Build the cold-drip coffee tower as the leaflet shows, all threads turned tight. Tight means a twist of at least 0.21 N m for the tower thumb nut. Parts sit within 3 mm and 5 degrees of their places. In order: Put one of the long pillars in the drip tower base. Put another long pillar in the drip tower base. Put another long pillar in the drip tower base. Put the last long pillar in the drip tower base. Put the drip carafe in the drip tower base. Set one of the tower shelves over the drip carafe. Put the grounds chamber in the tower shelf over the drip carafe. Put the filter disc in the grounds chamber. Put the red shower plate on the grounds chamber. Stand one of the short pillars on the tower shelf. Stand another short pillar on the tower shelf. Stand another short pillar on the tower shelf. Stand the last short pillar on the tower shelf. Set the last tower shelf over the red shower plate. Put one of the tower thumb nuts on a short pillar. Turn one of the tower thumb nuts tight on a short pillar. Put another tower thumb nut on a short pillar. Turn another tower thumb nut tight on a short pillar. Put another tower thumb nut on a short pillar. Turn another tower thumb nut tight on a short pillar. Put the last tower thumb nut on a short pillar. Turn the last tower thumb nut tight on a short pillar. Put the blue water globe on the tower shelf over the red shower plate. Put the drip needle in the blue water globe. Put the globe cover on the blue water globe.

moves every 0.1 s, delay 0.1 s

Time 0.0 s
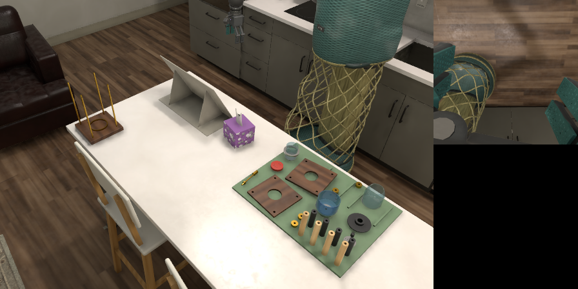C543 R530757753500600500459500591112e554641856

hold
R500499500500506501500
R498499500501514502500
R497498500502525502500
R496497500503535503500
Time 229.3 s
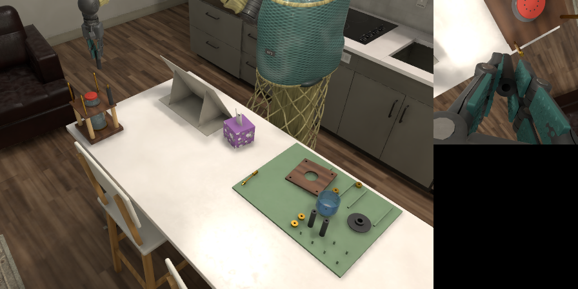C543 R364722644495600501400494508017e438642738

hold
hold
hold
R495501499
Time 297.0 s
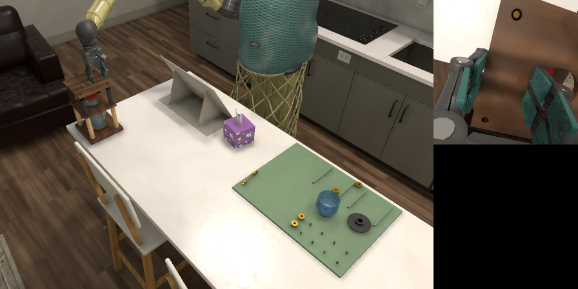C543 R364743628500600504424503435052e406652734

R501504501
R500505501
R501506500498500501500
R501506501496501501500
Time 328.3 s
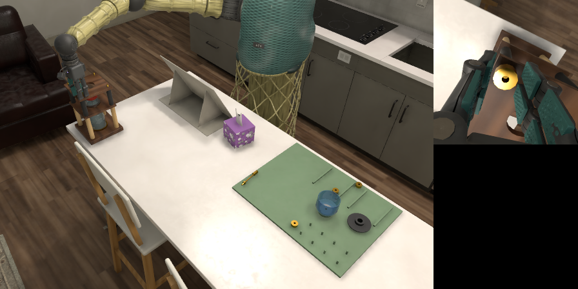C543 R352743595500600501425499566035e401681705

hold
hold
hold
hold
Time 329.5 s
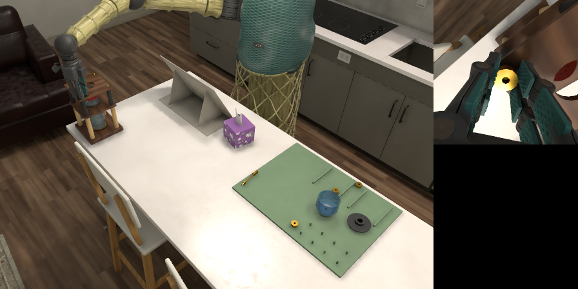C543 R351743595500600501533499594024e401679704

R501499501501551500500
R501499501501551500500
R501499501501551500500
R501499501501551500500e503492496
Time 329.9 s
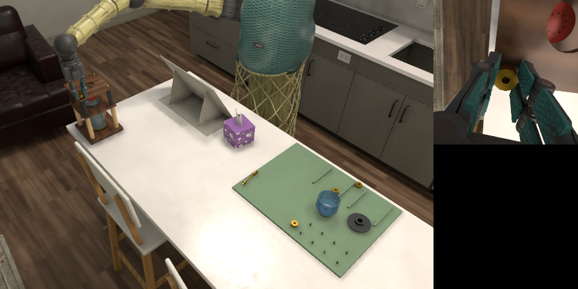C543 R351743595501600501590499545024e402677704

R501499501501545500500
R501499501501531500500
R501499501501521500500
R501499501501518500500
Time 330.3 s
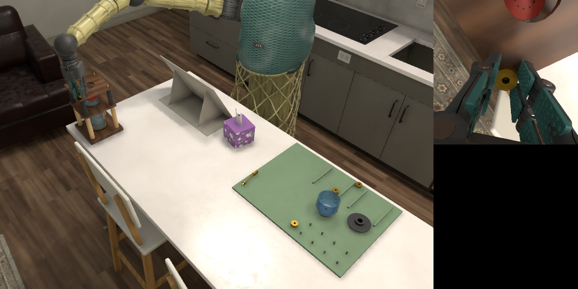C543 R351743595501600501599499489023e403674703

R501499501500517500500
R501499501500517500500
R501499501501520500500
R501499501501532500500
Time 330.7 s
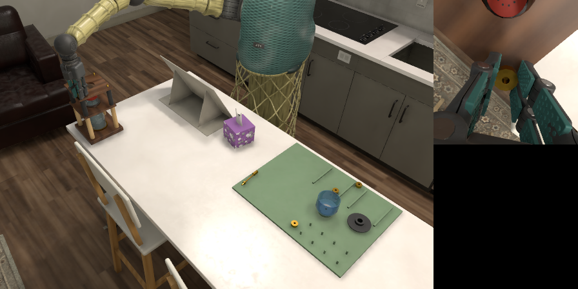C543 R351743595501600501593499463023e403673703

R501499501500545500500
R501499501500550500500
R501499501501550500500
R501499501501551500500
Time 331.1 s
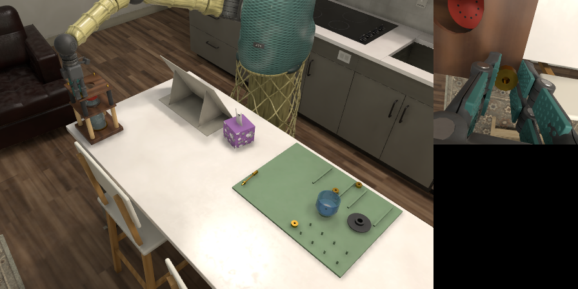C543 R352743595501600500550500413023e404671703

R501498500501551500500
R501498501501550500500
R501498501500550500500
R501498501501551500500
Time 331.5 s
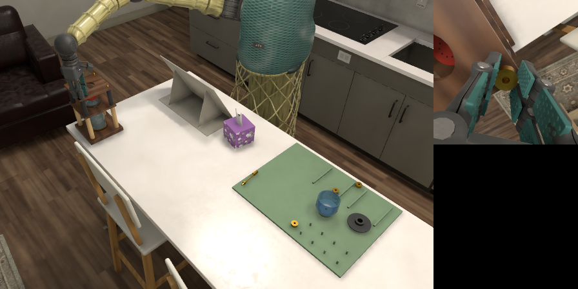C543 R352743595501600500475500403023e405668702

R501498501501551500500
R501498500501551500500
R501498500501550500500
R501498501501551500500
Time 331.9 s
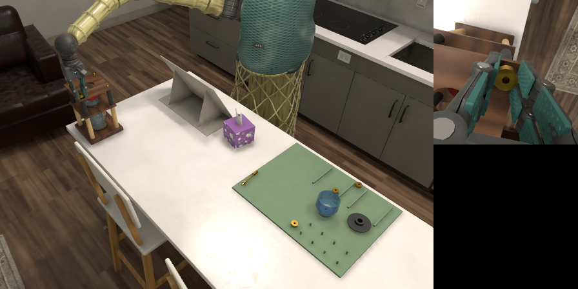C543 R352743595500600500414500449023e407665701

R500498501501552500500
R500498501501541500500
R501498500501519500500
hold
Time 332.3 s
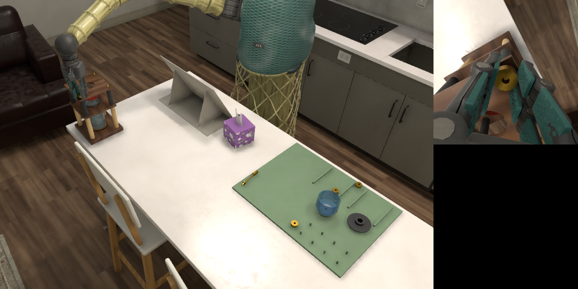C543 R352743595500600500401500512023e409662699

R500498501500500500500
hold
R500498501500500500512
hold
R501498500500499500500
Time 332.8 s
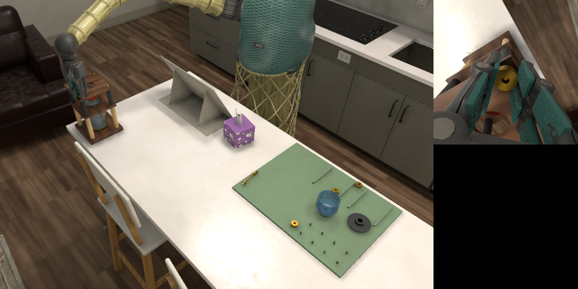C543 R352743595500600501401500513027e409662698

R502499500500498500500
R502500500500487500500
R501500500500468500500e499502501
R500500500500455500500
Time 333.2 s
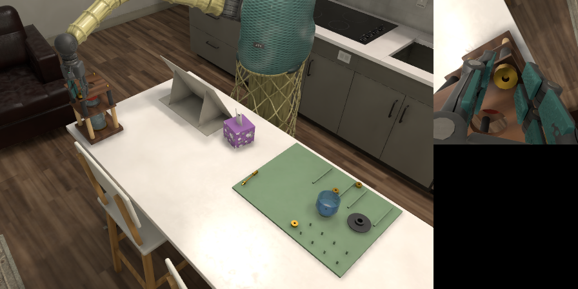C543 R352743595500600501400500504035e409662699

R501499499500451500500
R501500500500450500500
R501499500499449500500
R501499500499449500500
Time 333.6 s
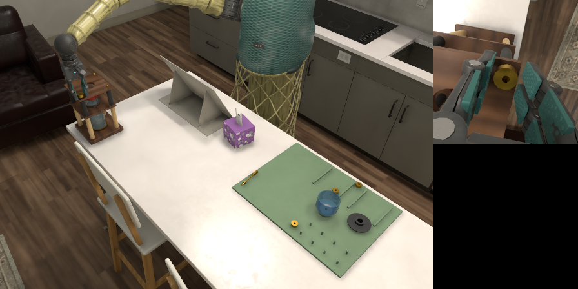C543 R351743595500600501423501437035e407665700

R501499500500449500500
R501500500500449500500
R501500500500449500500
R501499500499449500500
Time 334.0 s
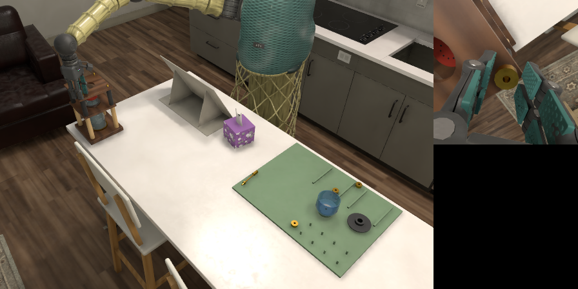C543 R351743595501600501490501401035e405669702

R501499500499449500500
R501499500500449500500
R501500500500449500500
R502500499500449500500
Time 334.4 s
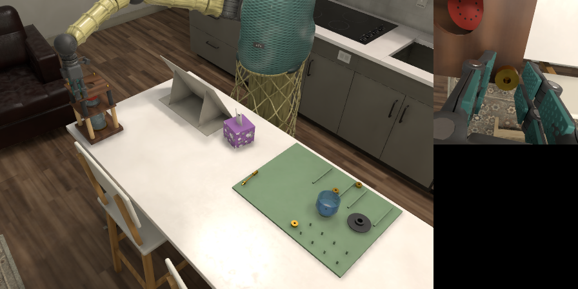C543 R351743595501600501563500422035e404672703

R501499500500449500500
R501499500499449500500
R501499500499449500500
R501500500500449500500
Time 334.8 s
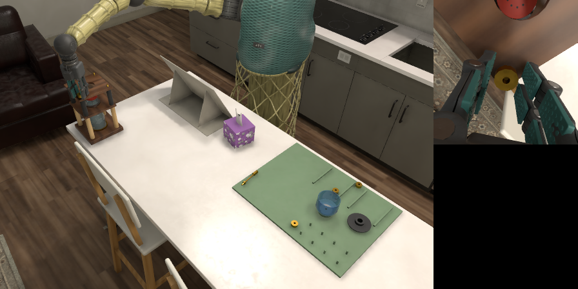C543 R351743595501600501599499490035e403675703

R501499500500449500500
R501499500500449500500
R501499500500449500500
R501500500500449500500
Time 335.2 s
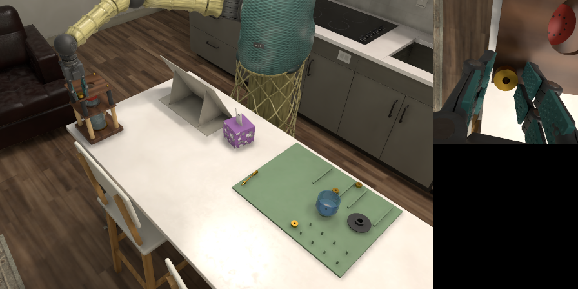C543 R351743595501600501578499563035e402677704

R501500500500449500500
R501499500500449500500
R501499500500449500500
R501499500500449500500
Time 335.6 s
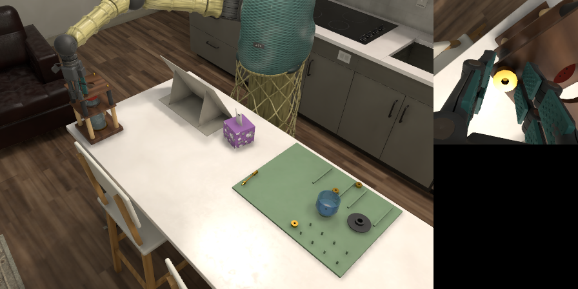C543 R351743595500600501511499599035e401679704

R501499500500449500500
R501500500500461500500
R501500500500481500500
R501499500
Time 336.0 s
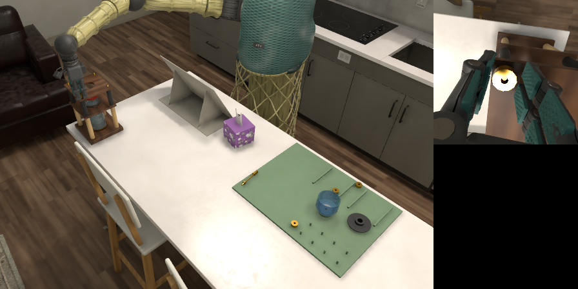C543 R351743595500600501443499582035e401681705

hold
R501499500500501500465
R501499500
hold
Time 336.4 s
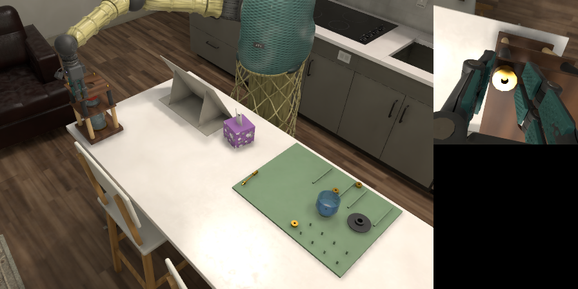C543 R351743595500600501440499580034e401681705

hold
hold
hold
R500499500500521500500
R500499500500543500500
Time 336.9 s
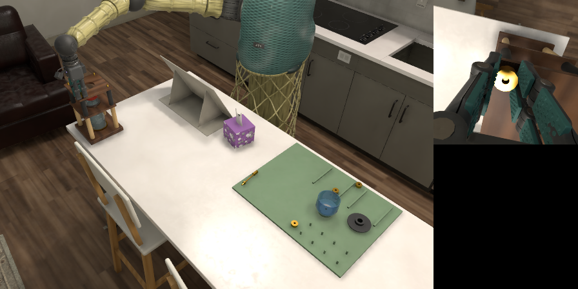C543 R351743595500600501440499580023e401681705

R500499500500551500500
R500499501500552500500
R500499501500552501500
R500499501500552501500
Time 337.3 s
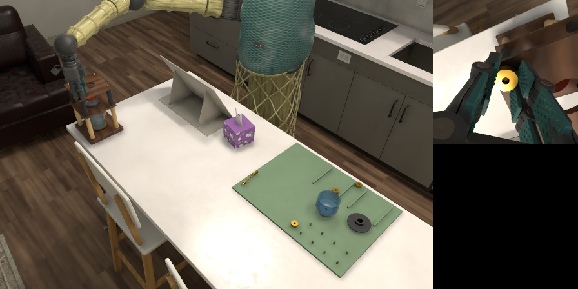C543 R351743595500600501506499600023e401679704

R501499500500552500500
R501499500501552500500
R501499500501551500500
R500499500501551500500
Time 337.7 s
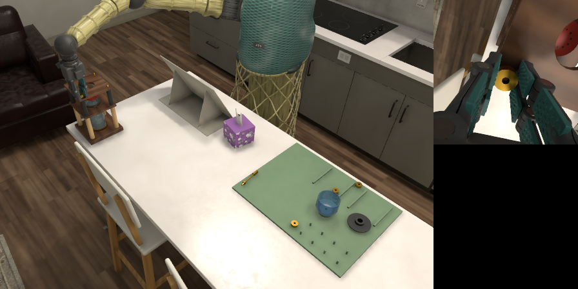C543 R351743595501600501575499566023e402677704

R500499501501551500500
R500498501501551501500
R500498501501551501500
R500498501500551500500
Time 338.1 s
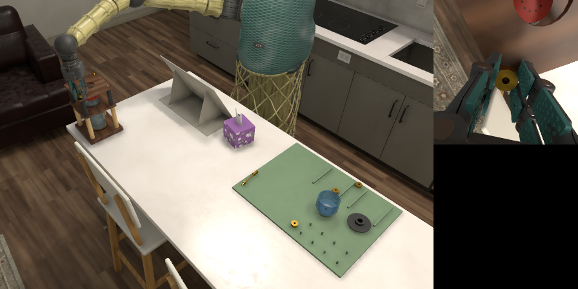C543 R351743595501600501600500494023e403675704

R501498500500552500500e504490497
R501498500501552500500
R501498500501551500500
R501498500501551501500
